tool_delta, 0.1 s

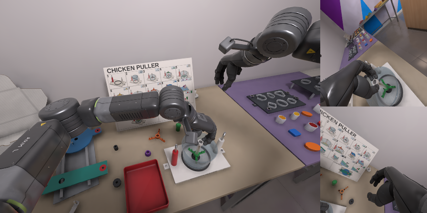R 222 261 418, -1 100 5, -10 -5 99, 24, tips 15 27 125, 24 67 125, 6 66 126, -10 40 66, -21 39 59. L 145 419 284, 5 100 1, -98 5 -19, 14, tips 15 -32 124, 23 -61 125, 6 -63 125, -10 -43 55, -22 -42 51. Base. Camera 547, 0 66 75, 100 0 0

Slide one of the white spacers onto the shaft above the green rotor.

R500500500500500500499t500500500i500500500m500500500l500500500 L500500508500500501486t500491498i500503499m500505498r500500500l500500500 B500500500
